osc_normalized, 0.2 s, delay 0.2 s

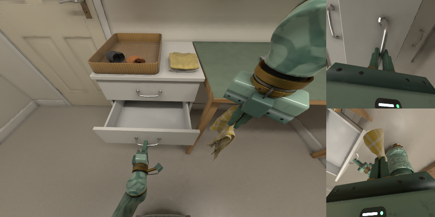R 429 -189 867, 0 0 -100, -64 -77 0, 3. L 504 94 532, 96 -4 -27, -27 2 -96, 11. Base. Head 0 50. Camera 274 0 1109, 64 0 -77, 0 -100 0

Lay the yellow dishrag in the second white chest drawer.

[0.000, 0.000, 0.000, 0.000, 0.000, 0.000, 0.91, -0.005, -0.004, 0.000, 0.000, 0.000, 0.000, 1.00, 0.000, 0.000, 0.000, 0.000, 0.000]
